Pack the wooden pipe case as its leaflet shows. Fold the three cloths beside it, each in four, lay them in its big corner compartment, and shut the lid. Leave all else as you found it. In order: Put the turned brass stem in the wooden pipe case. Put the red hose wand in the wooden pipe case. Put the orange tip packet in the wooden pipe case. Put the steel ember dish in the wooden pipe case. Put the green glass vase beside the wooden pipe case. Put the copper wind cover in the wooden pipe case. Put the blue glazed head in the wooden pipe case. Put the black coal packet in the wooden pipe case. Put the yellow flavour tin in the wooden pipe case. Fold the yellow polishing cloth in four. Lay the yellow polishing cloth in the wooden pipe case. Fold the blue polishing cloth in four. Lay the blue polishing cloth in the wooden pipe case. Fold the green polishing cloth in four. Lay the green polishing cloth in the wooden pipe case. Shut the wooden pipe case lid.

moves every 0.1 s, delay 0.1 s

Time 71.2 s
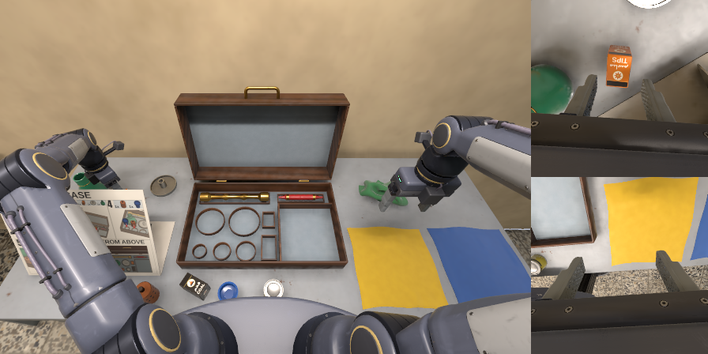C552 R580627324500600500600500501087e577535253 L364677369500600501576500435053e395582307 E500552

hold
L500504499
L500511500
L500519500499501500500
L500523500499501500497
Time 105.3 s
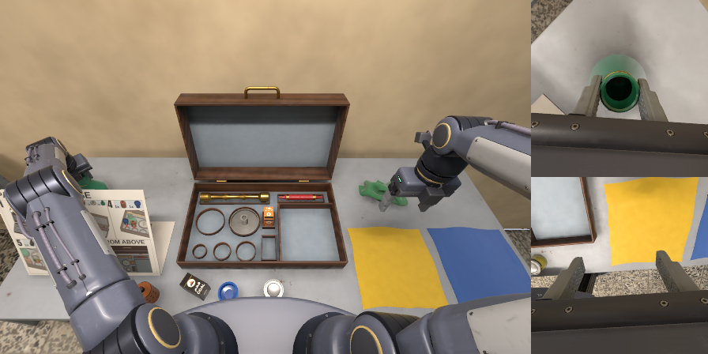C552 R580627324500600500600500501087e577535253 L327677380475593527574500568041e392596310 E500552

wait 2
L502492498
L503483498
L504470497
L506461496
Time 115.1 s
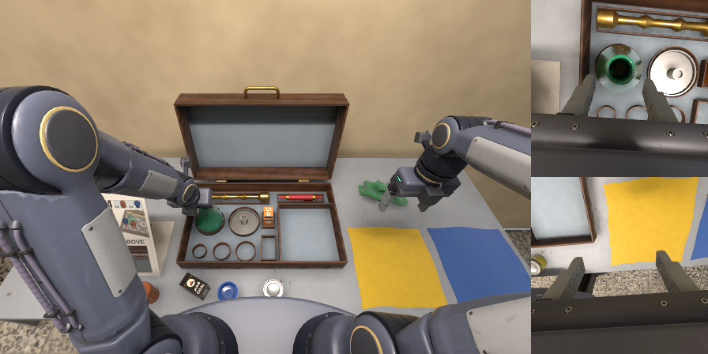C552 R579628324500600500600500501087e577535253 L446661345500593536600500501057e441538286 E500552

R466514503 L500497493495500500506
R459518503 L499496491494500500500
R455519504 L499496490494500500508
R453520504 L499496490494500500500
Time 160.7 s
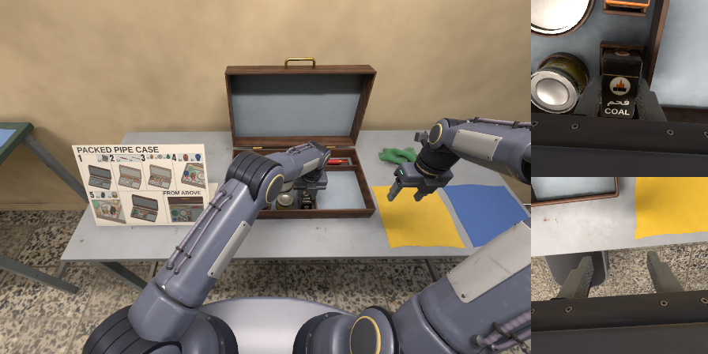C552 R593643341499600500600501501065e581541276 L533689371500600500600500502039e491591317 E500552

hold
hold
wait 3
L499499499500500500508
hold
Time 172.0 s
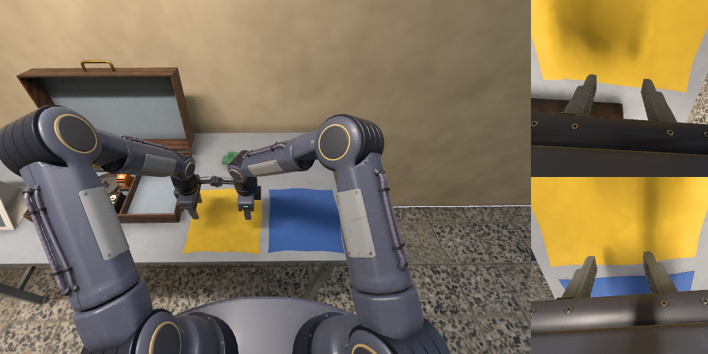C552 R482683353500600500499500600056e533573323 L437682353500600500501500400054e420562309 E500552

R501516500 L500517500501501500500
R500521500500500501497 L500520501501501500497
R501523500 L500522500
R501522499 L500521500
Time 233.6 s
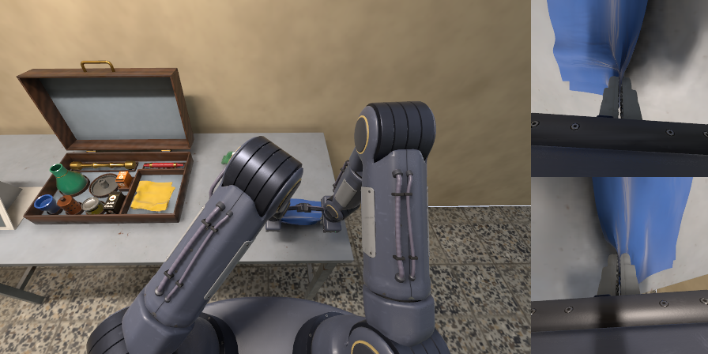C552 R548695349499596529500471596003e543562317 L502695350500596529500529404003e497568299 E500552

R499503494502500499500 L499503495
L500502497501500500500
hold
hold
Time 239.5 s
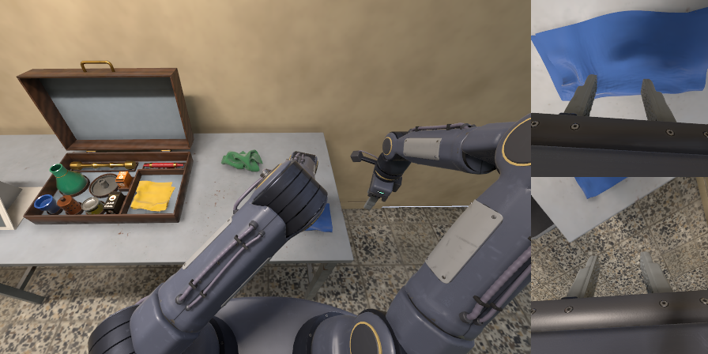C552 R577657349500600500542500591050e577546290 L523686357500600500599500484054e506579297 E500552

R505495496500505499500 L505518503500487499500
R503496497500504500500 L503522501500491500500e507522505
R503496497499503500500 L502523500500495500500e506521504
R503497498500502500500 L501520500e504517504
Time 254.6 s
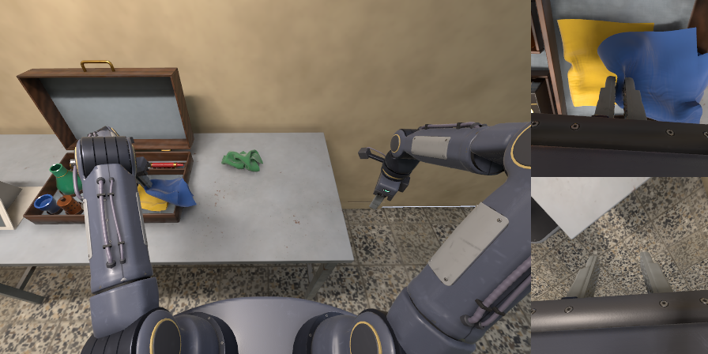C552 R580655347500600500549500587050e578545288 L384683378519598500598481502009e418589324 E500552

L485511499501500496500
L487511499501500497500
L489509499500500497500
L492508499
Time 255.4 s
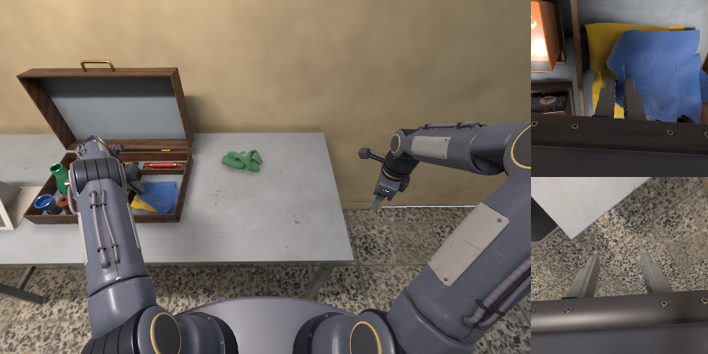C552 R581655347500600500549500587050e578545288 L377690378525597500597475501009e408601323 E500552

hold
hold
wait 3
L501498499
hold
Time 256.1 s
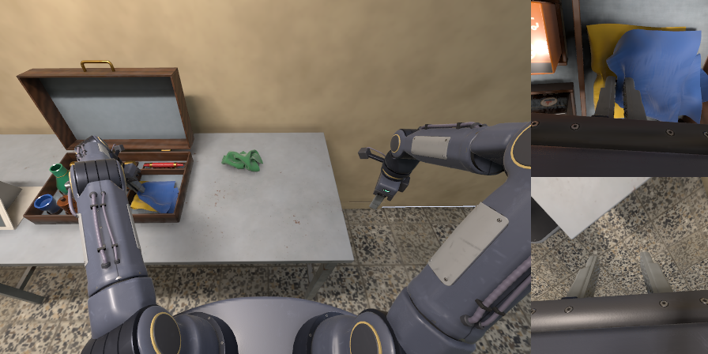C552 R581655347500600500549500587050e578545288 L376690378526597500597474502009e408602322 E500552

hold
hold
R498499500500499501500 L503495499
R495500500501499502500 L507490499500500501500
R493500500501498503500 L510484499500500503500e517480503
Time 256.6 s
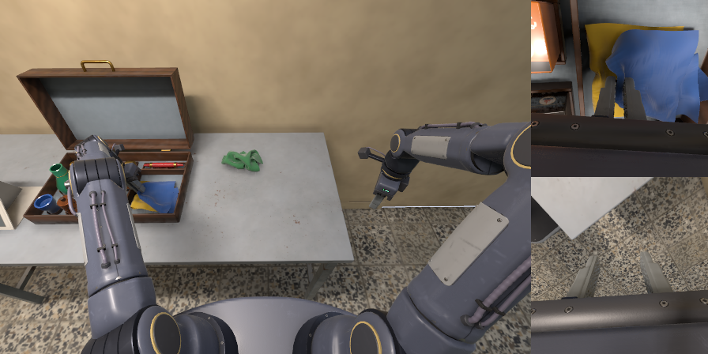C552 R580655348500600500548501588050e578545288 L377689378526597500597474502009e408601322 E500552

R491500501501498503500 L513480499500499505500
R488501502501497504500 L515476499500500505500
R486501502502497505500 L516473499500500505500
R486501501502497506500 L515471499500500505500
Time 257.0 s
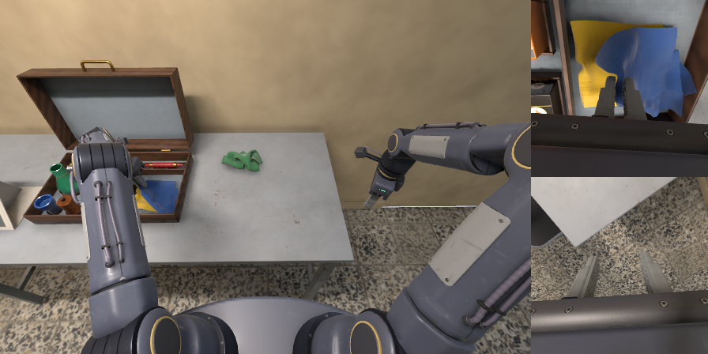C552 R575655348494600501545501589050e578545288 L382681378519598500598481502009e416591324 E500552

R487500501502497505500 L514471498500500505500
R486501502502496505500 L514471498500500505500
R485501503502496505500 L513471499500500505500
R486501502502497505500 L513470499500500504500
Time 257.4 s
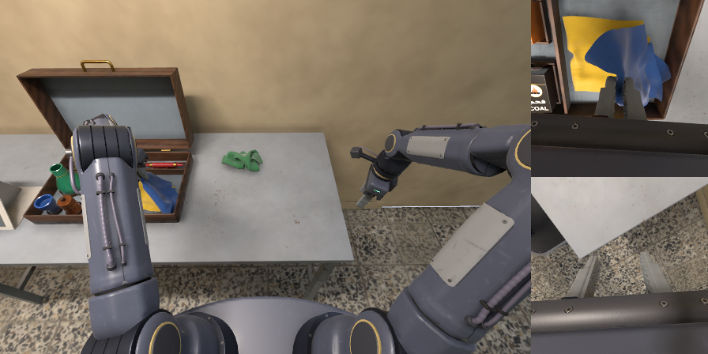C552 R569656349487599503540502592050e580546288 L388669378512599501599488502009e424578322 E500552

R486500502502497505500 L512470499500500504500
R486500502501497505500 L512470498500500504500
R486500502501497505500 L512471498500500504500e518484494
R486501502502497506500 L514471498500500504500
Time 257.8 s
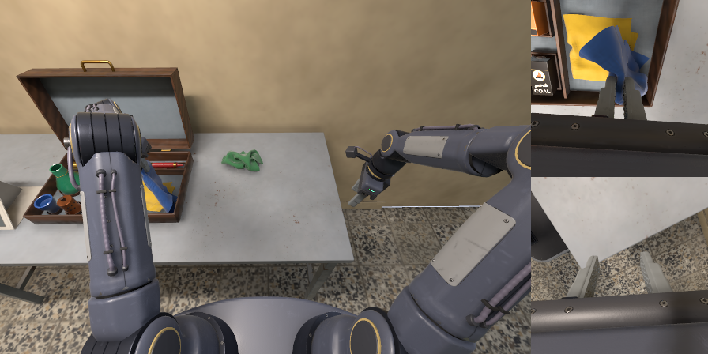C552 R564656351480598504536503593050e581547289 L393657378506600501600494502009e431569319 E500552

R486501501502496506500 L518473497499500503500
R486500501502496505500 L522478496499500502500
R486500502502497505500 L524482495500500502500
R485500502502497505500 L528487494
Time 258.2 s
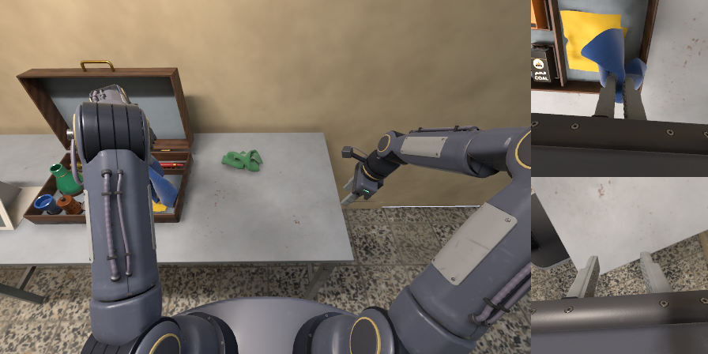C552 R558657352472596506531503595050e582548290 L401647377502600500600498502009e438562315 E500552

R486500502501497505500 L530491493500500501500
R485500502502497505500 L532495493
R486501502502497505500 L531497493e520492493
R486500501502496505500 L532498493e520493493
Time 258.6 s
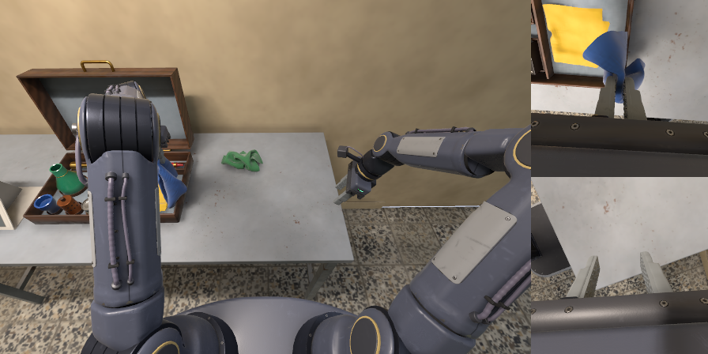C552 R551657353464593506526503597050e584550292 L415644375500600500600500502009e448555310 E500552

R486500502502496505500 L531498493e518494493
R485500502502497505500 L531498493e517494492
R485500502501497505500 L531498493e517494491
R486500501501497505500 L531498493e516495492
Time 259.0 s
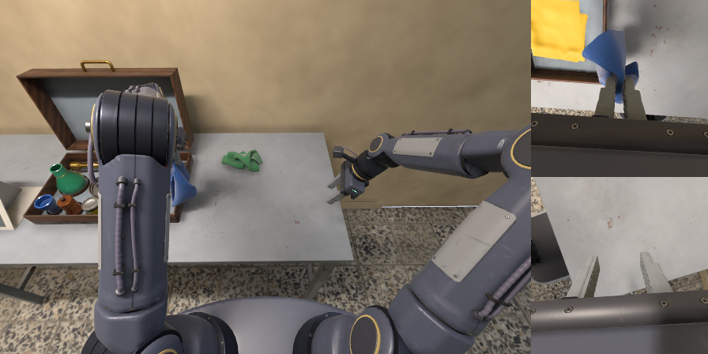C552 R546658354458591506521503598050e585551293 L426644373500600500600500502009e454553307 E500552

R486500501502497505500 L531498493e516496492
R486500501502497506500 L532498492e516496491
R486500501502497506500 L531498492e516497492
R486500502502496505500 L530498493
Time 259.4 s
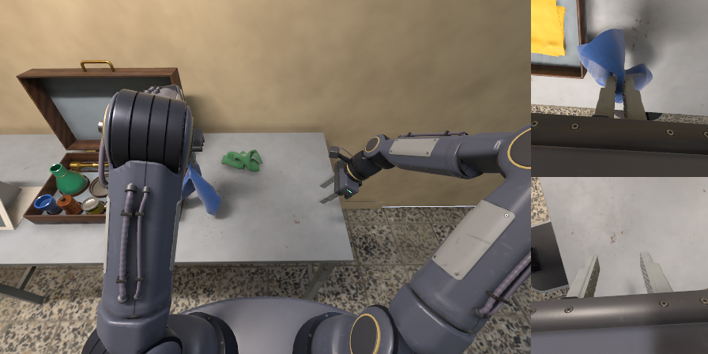C552 R539658355450586506516502599050e587555296 L441643370500600500600500502009e463550302 E500552

R485500502502496505500 L530498494
R485500502502497505500 L531498493
R486499501501497505500 L531498493
R487499501501497504500 L528498493
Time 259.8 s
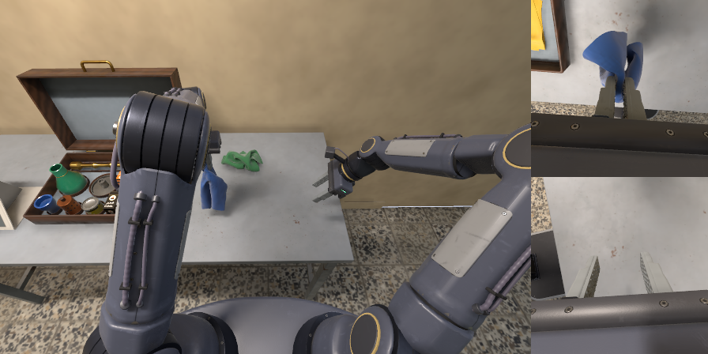C552 R534658356445583506512501599050e588557297 L452643368500600500600500502009e467549299 E500552

R489500501501498504500 L524498494
R490500501502498503500 L520498495
R492500500501498503500 L516499496
R493499500 L512499496
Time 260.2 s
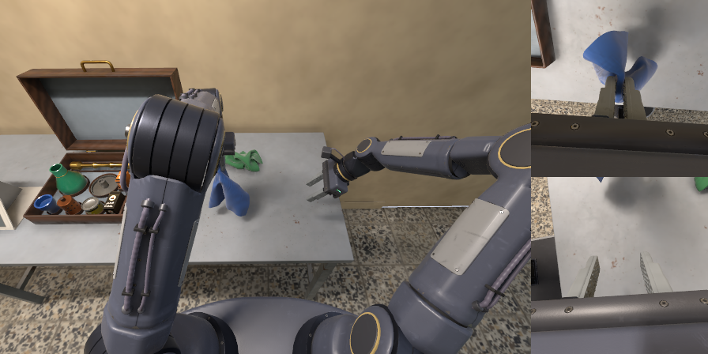C552 R530658357440580505508500600050e589560299 L462642366500600500600500502009e472549296 E500552

R495499500501499501500 L508499497
L504499498
Le504502501
hold
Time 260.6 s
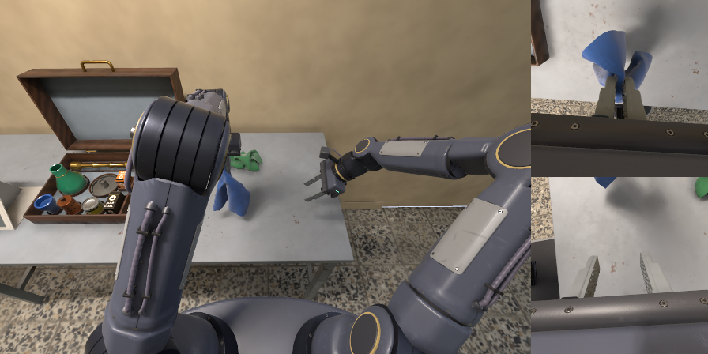C552 R528658357439579505507499600050e590561300 L465642365500600500600500502009e474548295 E500552

hold
hold
hold
L498499499
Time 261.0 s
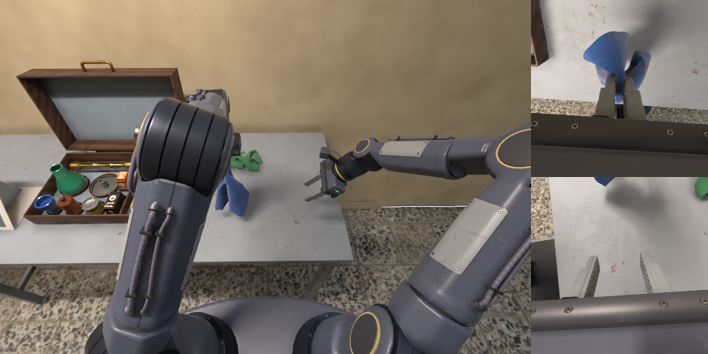C552 R528658357439579505507499600050e590561300 L465642365500600500600500502009e474549295 E500552

hold
hold
hold
hold
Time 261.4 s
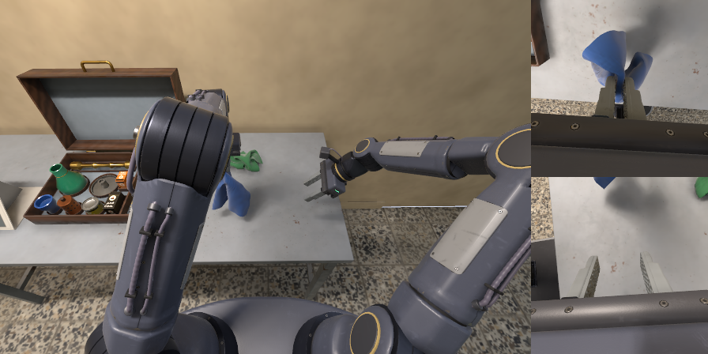C552 R528658357439579505507500600050e590561300 L465642365500600500600500502009e474549295 E500552

hold
hold
hold
hold
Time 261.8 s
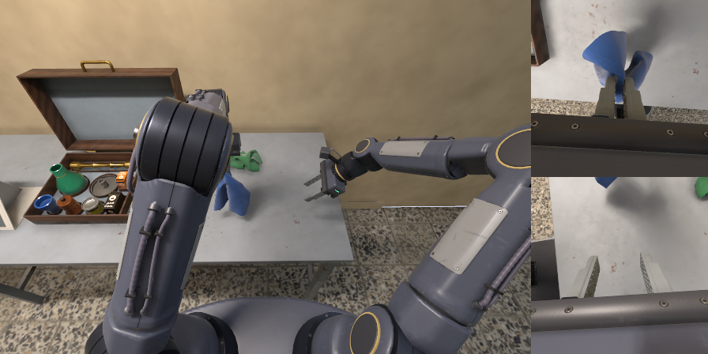C552 R528658357439579505507500600050e590561300 L465642365500600500600500502009e474549295 E500552

hold
hold
hold
hold
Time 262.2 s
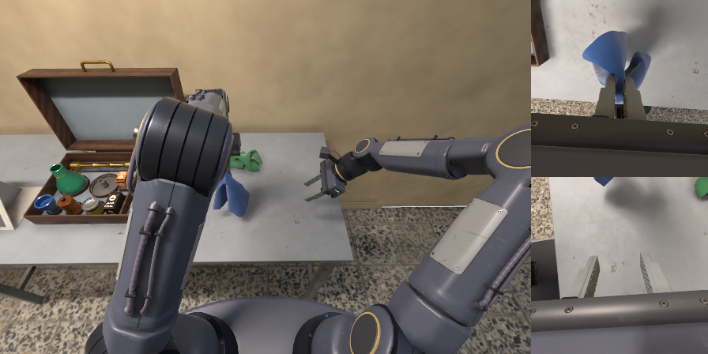C552 R528658357439579505507500600050e590561300 L465642365500600500600500502009e474549295 E500552

R497498496500502503500 L499495499
R495497493501503505500 L499489499
R493496489502505508500 L499482498
R490494487503507510500 L499478498
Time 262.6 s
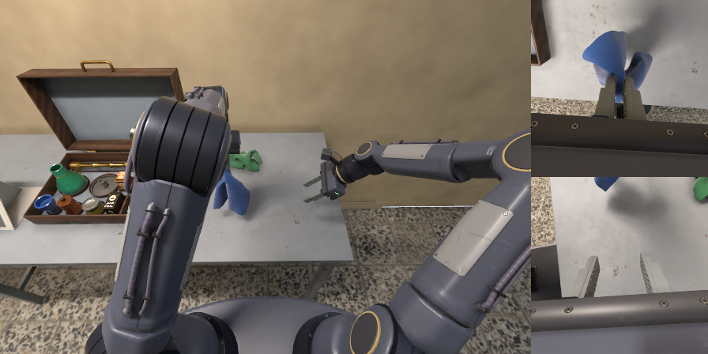C552 R527658355435576507510499600050e591561299 L465639365500600500600500502009e474548294 E500552

R488493485504509512500 L499475499
R487493483504509514500 L499471499
R487493482504509514500 L499470498
R487492482504509514500 L499470498
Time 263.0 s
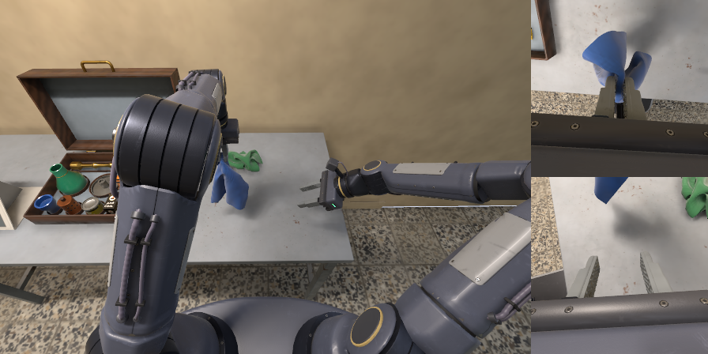C552 R523655349424563519522497597050e601564293 L465628365500600500600500502009e472545291 E500552

R487492482504509514500 L499471499e499497495
R487492483504510515500 L499471499
R489492485504509513500 L500473499
R491493486503507511500 L500477499
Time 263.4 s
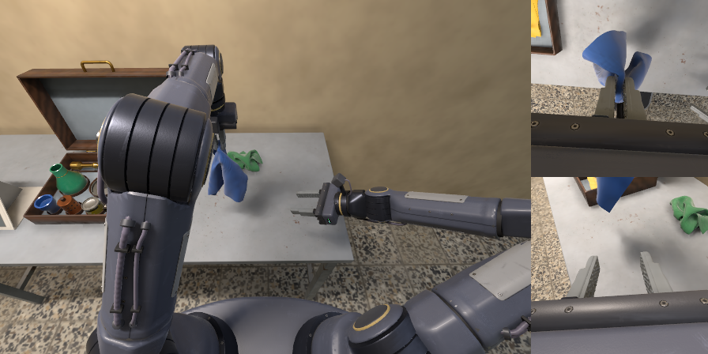C552 R517652342417544534537498593050e619584283 L465615365500600500600500502009e470543288 E500552

R492494487503506509500 L499480499500501500500
R493495490502505508500 L499484498
R494496493502504506500 L499488499
R496497495501503504500 L499491499
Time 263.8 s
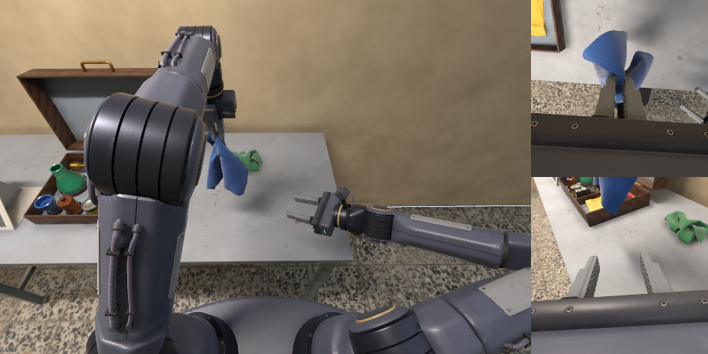C552 R515650338415533541544500590050e626598278 L465609365500600500600500501009e469542287 E500552

R497498496501501502500
hold
hold
hold
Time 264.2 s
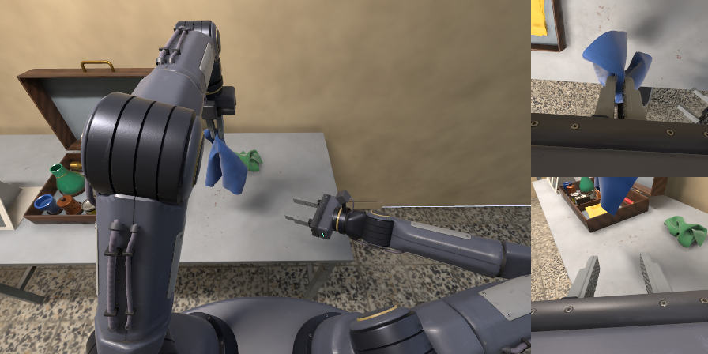C552 R514650337415531543545500589050e628605275 L465607365500600500600500501009e469542287 E500552

hold
hold
hold
hold
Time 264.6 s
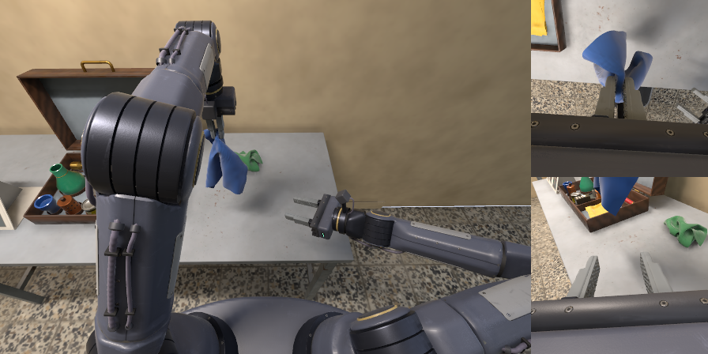C552 R514650337415531543545500589050e628605275 L465608365500600500600500501009e469542287 E500552

R497500501501502501500 L499499499500497500500
R493501504502504502500 L499499499500494500500
R489501506503507504500 L499499498500491500500
R486501507504509505500 L499499498500488500500
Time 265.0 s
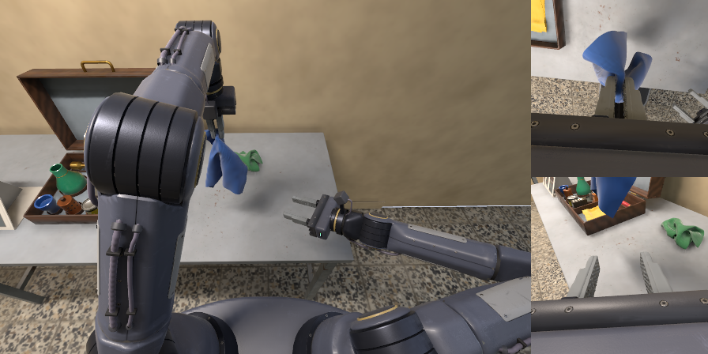C552 R513650338416528546548500588050e628610275 L465607366500600500600500507009e469542287 E500552

R485502509505510505500e489580496 L499499499500486500500
R483502510505511506497 L499499499500484500500
R483502511505511506500 L499500499500484500500
R482502511505512506500 L498500499500484500500e508504501
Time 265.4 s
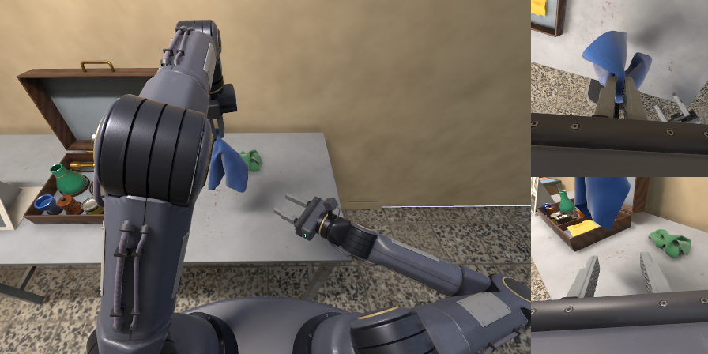C552 R506651342422518560561499580050e624641274 L465607365500600500596500527009e471542287 E500552

R483503511505512506500e460566494 L499500499500484500500
R483502511505512506500e458555495 L499499499500484500500
R481502513505511506500e459545500 L499499499500483500500
R480502515505510505500e469525514 L499499499500484500500
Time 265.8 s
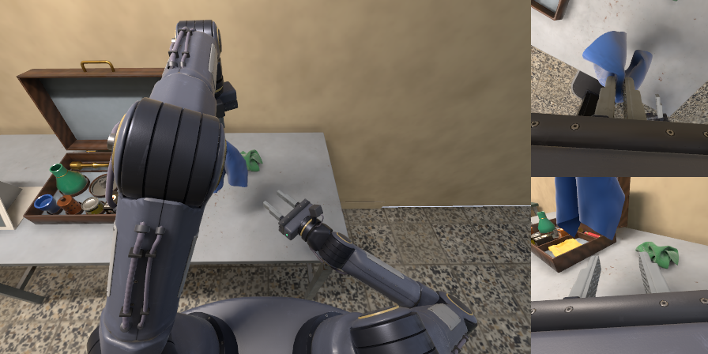C552 R499652349433505574574500567047e604673271 L465607366500600500586500552009e474544288 E500552

R482502515504507504500e482507524 L500500499500485500500
R485499514503504502500e489498526 L499499499500487500500
R488499512e492496523 L499499498500489500500
R491499510e495494519 L499499498501492500500
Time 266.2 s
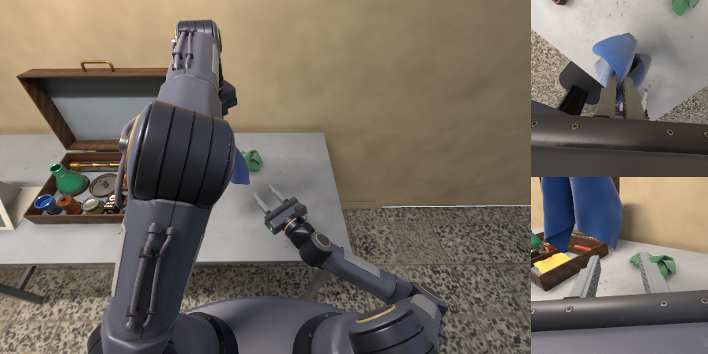C552 R492653355439500579579500561047e598675281 L465607365500600499574501567008e476545288 E500552

R493499508500500500500e498494516 L499500499501494500500
R495499506e499494512 L500500499500495500500
Re500496507
hold
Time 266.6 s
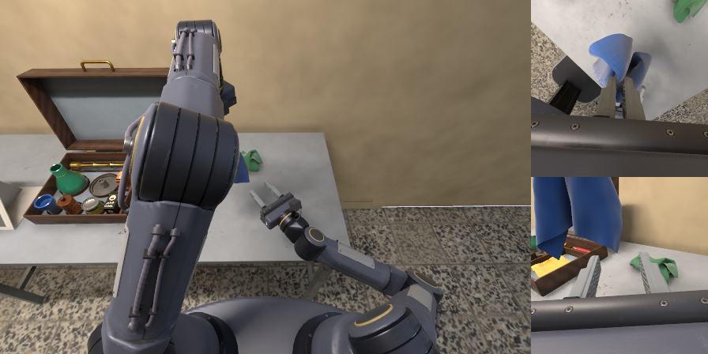C552 R490653357439500579579500561047e597672286 L465608365500600500569500572008e477545288 E500552

hold
hold
R499500499 L499499499
hold
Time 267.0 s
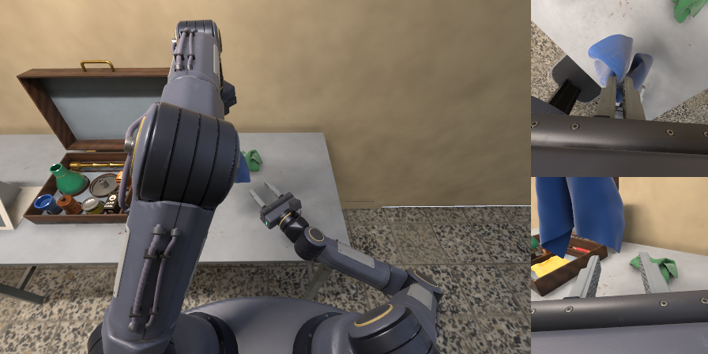C552 R490653357439500579579500561047e597672286 L465607365500600500569500572008e477545288 E500552

hold
hold
hold
hold
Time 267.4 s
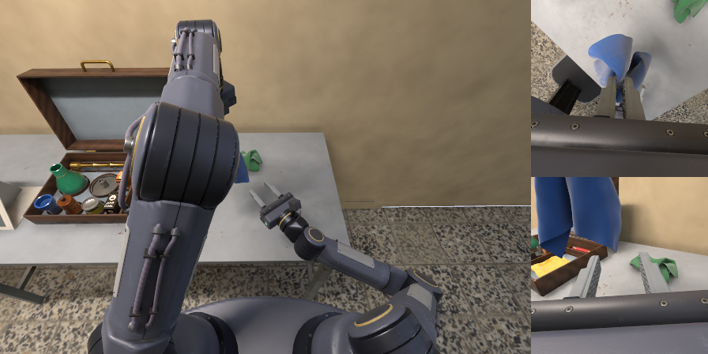C552 R490653357439500579579500561047e597672286 L465607365500600500569500572008e477545288 E500552

hold
hold
hold
hold
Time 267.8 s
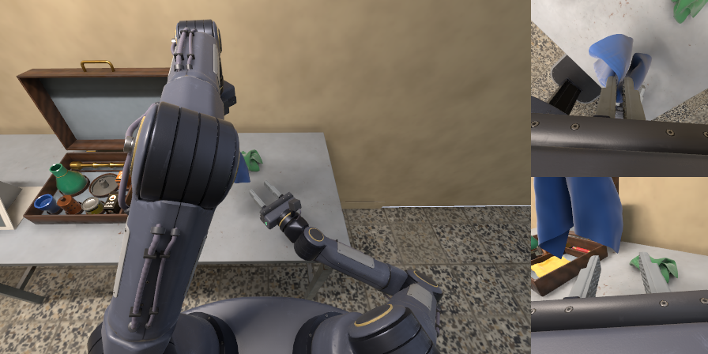C552 R490653357439500579579500561047e597672286 L465607365500600500569500572008e477545288 E500552

hold
hold
hold
hold
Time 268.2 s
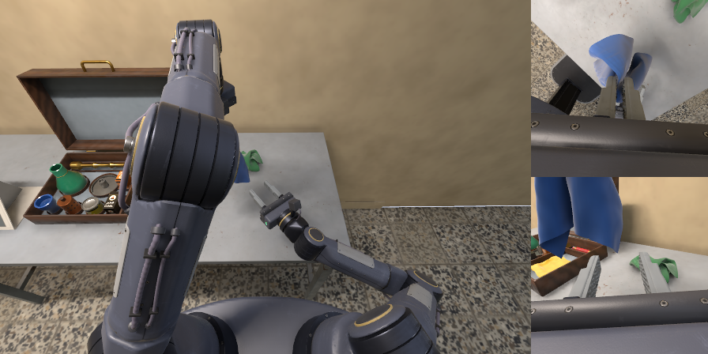C552 R490653357439500579579500561047e597672286 L465607365500600500569500572008e477545288 E500552

hold
hold
hold
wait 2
R497499502
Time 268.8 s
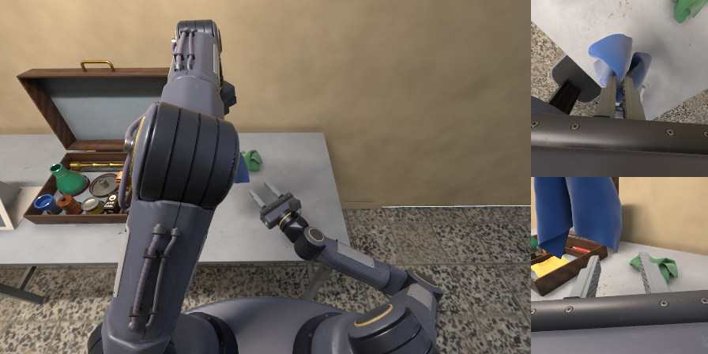C552 R490653357439500579579500561047e597672286 L465607365500600500569500572008e477545288 E500552

R494499506500500500497e498494512
R490500510e497489520
R488500512e496486524
R487500513e495485525
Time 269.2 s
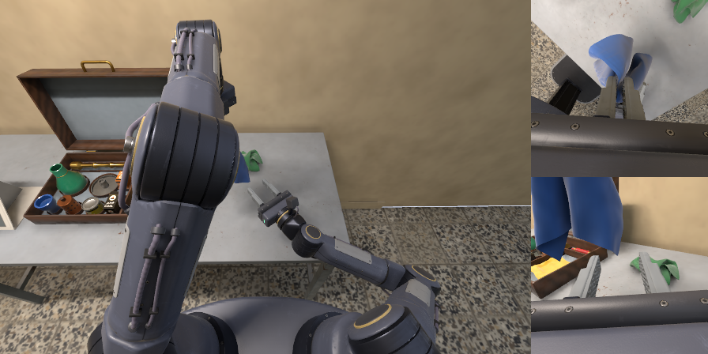C552 R488653360439500579579500561047e596670290 L465607365500600500569500572008e477545288 E500552

R488499513e495485524
R489499511500499500497e495487520
R491499508500499500496e495490515
R493499506e496491512
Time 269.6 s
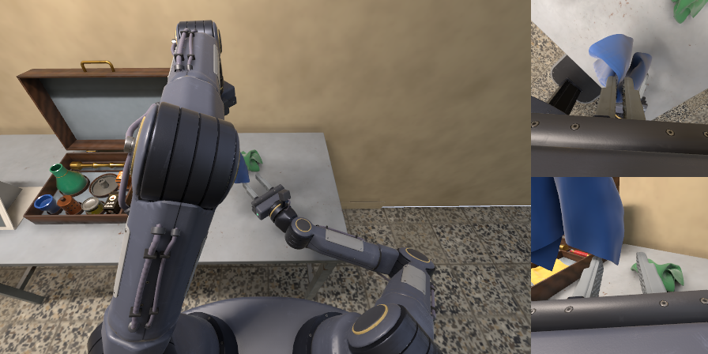C552 R483653365438500579579500562041e594664299 L465608365500600500569501572008e477545288 E500552

R495499504e497492510
Re499495506
R499500500
hold
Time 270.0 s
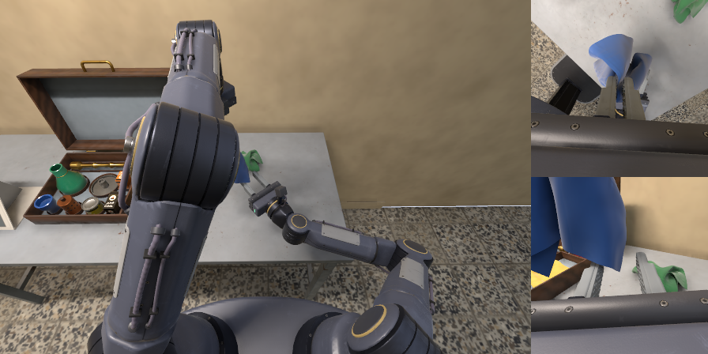C552 R481653368438500578578501562040e593661303 L465607365500600500569500572008e477545288 E500552

hold
R500499499500500500460
hold
hold
hold
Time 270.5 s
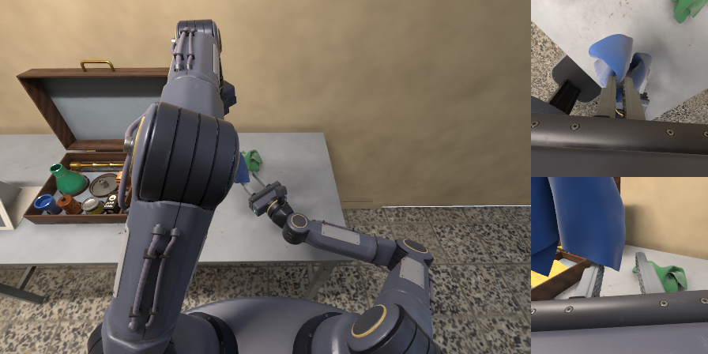C552 R481653368438500578578501562031e593661303 L465607365500600500569500572008e477545288 E500552

hold
hold
hold
hold
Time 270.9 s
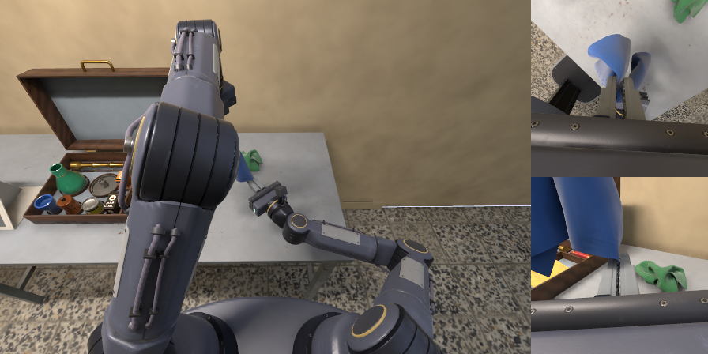C552 R481653368438500578578501562002e593661303 L465607365500600500569500572008e477545288 E500552

hold
hold
hold
hold
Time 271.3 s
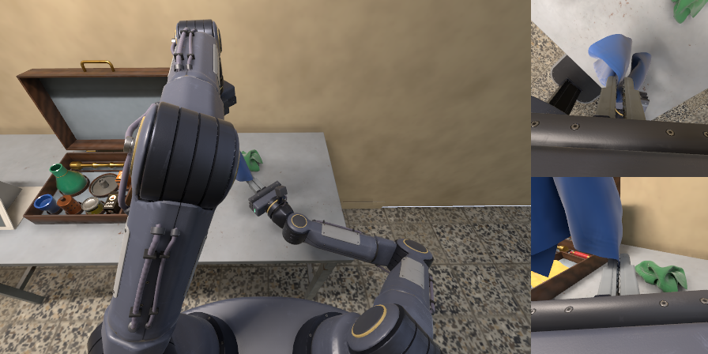C552 R481653368438500578578501562002e593661303 L465607365500600500569500572008e477545288 E500552

hold
hold
hold
R500496498498500498500 L497502501500502500500
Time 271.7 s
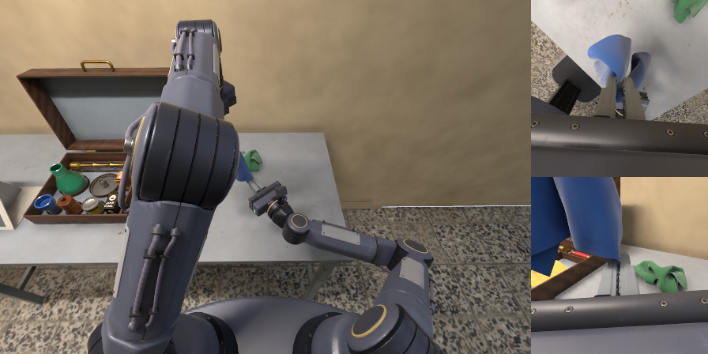C552 R481653368438500578578501562002e593661303 L465607365500600500569500572008e477545288 E500552

R501491498496499496500e508467519 L493505503500505500500
R502486498493498493500e511443529 L489509507500508499500
R503482497491498492500e511431529 L486512509501510499500
R504478496489498490500e509423525 L484515511501513500500
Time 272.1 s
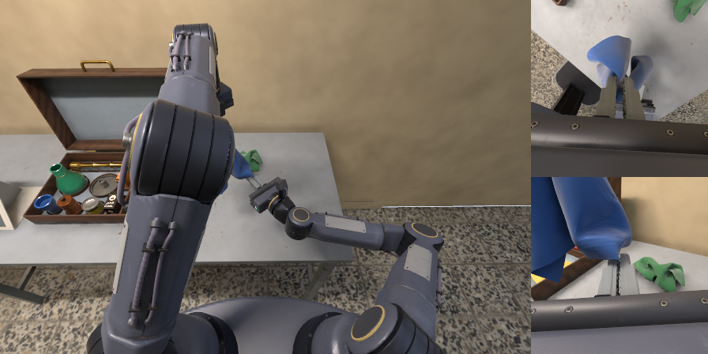C552 R482649367437510577577500564002e596649310 L462610368500600500575500566008e475546290 E500552

R505477496488497489500 L483517511500514500500
R505477495487496488500 L483518512500515500500
R506476495487497488500 L483520511501515500500
R506475494487497488500e496408491 L485522509501515500500
